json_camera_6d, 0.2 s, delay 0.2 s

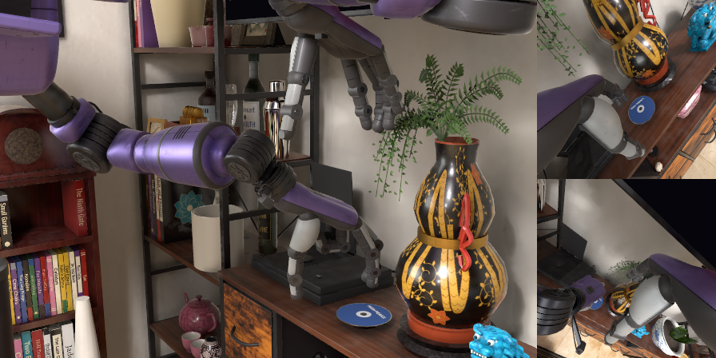R 119 -105 1180, 1 98 21, 84 -13 53, 168, tips 26 -18 216, 37 182 218, 7 183 219, -22 184 213, -49 181 180. L 141 223 1355, 9 95 28, -97 15 -20, 139, tips 26 1 218, 41 -165 219, 11 -165 219, -17 -70 115, -38 -68 105. Camera 594, -1 -98 -21
{"right": {"position": [0.119, -0.105, 1.180], "rotation": [-0.544, -0.170, 0.822, 0.839, -0.127, 0.529], "gripper": 0.168, "thumb": [0.026, -0.018, 0.216], "index": [0.037, 0.182, 0.218], "middle": [0.007, 0.183, 0.219], "ring": [-0.022, 0.184, 0.213], "little": [-0.049, 0.181, 0.180]}, "left": {"position": [0.141, 0.223, 1.355], "rotation": [0.231, 0.256, -0.939, -0.969, 0.151, -0.197], "gripper": 0.139, "thumb": [0.026, 0.001, 0.218], "index": [0.041, -0.165, 0.219], "middle": [0.011, -0.165, 0.219], "ring": [-0.017, -0.070, 0.115], "little": [-0.038, -0.068, 0.105]}}

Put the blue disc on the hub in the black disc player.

{"right": {"position": [0.119, -0.105, 1.180], "rotation": [-0.544, -0.170, 0.822, 0.839, -0.126, 0.529], "gripper": 0.168, "thumb": [0.026, -0.018, 0.216], "index": [0.037, 0.182, 0.218], "middle": [0.007, 0.183, 0.219], "ring": [-0.022, 0.184, 0.213], "little": [-0.049, 0.181, 0.180]}, "left": {"position": [0.149, 0.235, 1.352], "rotation": [0.232, 0.227, -0.946, -0.963, 0.189, -0.190], "gripper": 0.140, "thumb": [0.026, 0.001, 0.218], "index": [0.041, -0.165, 0.220], "middle": [0.011, -0.165, 0.219], "ring": [-0.018, -0.070, 0.115], "little": [-0.037, -0.068, 0.105]}}
